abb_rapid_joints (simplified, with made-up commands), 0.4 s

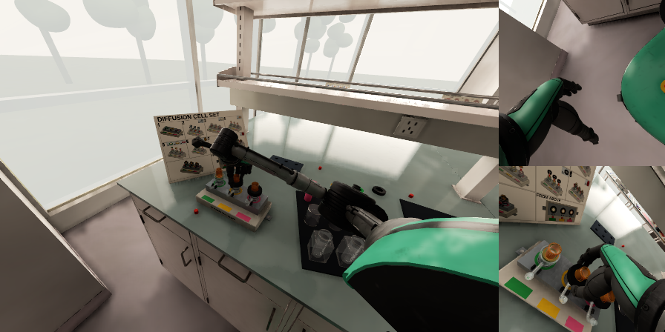R joints 58 42 -46 100 25 -109 84, 555 -282 963, 0 0 -100, 59 -81 0, 45, tips 15 16 124, 24 75 126, 7 76 125, -10 43 56, -22 42 51. L joints -24 9 0 59 3 0 -4, 131 312 419, -13 16 -98, -99 7 14, 96, tips 15 12 123, 21 -106 124, 4 -106 125, -13 -107 122, -28 -104 102. Torso joints 270. Base. Head -32 28. Camera 121 -48 1344, 70 -47 -54, -53 -85 5
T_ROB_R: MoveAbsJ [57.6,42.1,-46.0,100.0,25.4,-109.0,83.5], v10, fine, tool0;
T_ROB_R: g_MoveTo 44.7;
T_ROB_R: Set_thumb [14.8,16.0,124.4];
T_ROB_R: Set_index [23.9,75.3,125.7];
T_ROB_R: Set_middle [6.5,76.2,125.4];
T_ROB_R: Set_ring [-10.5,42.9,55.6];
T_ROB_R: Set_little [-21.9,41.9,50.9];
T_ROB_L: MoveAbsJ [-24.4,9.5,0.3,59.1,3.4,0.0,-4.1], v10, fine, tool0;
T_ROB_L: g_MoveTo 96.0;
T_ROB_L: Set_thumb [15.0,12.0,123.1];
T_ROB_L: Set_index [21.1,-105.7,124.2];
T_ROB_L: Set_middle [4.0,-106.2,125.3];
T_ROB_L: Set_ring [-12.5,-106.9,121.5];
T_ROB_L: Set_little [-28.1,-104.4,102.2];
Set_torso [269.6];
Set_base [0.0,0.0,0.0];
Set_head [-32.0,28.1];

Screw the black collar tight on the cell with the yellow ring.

T_ROB_R: MoveAbsJ [56.2,49.0,-46.0,104.8,31.6,-97.5,71.5], v80, fine, tool0;
T_ROB_R: g_MoveTo 48.3;
T_ROB_R: Set_thumb [14.8,14.7,124.4];
T_ROB_R: Set_index [24.0,76.9,125.6];
T_ROB_R: Set_middle [6.6,77.2,125.4];
T_ROB_R: Set_ring [-9.9,42.3,56.1];
T_ROB_R: Set_little [-21.5,41.8,50.9];
T_ROB_L: MoveAbsJ [-24.6,9.3,0.5,59.4,3.3,-0.1,-4.2], v10, fine, tool0;
Set_base [0.0,0.2,0.0];
